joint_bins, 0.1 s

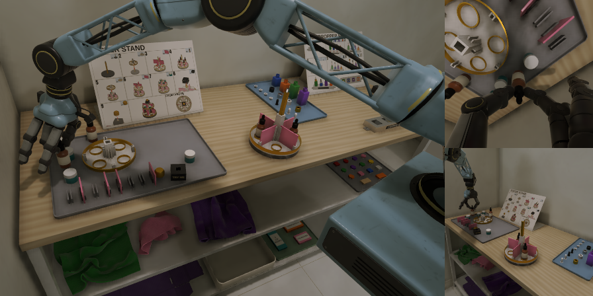R joints -22 69 19 53 -19 50 -85, 870 492 106, 14 14 -98, -57 82 4, 15, tips 0 -20 175, 30 103 173, 0 18 177, -30 102 173. Torso joints 583. Camera 40 601 684, 60 -53 -60, -60 -79 10

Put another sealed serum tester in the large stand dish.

131 120 126 142 129 123 134 0 128 128 128 128 128 128 128 128 128 128 126 129 128
